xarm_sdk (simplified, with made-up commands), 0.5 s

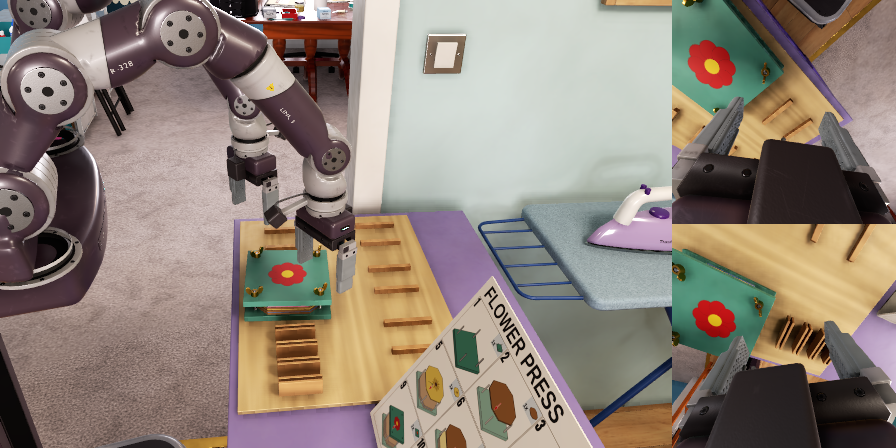R 488 -184 144, 1 0 -100, 36 -93 0, 94. L 420 48 145, 1 -1 -100, -41 91 -2, 94. Base. Camera 225 -924 739, 30 79 -54, 94 -33 4
right.set_servo_cartesian([488.1, -183.6, 144.5, 179.9, -0.8, 21.2])
right.set_gripper_position(849)
left.set_servo_cartesian([419.8, 47.9, 144.7, -179.1, 0.4, -155.9])
left.set_gripper_position(848)
base.move(0.0, 0.0, 0.0)

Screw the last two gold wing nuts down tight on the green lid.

right.set_servo_cartesian([481.4, -215.2, 166.6, 179.6, -1.0, 21.2])
left.set_servo_cartesian([426.2, 78.4, 166.8, -180.0, 0.4, -155.9])
base.move(0.1, 0.0, 0.0)
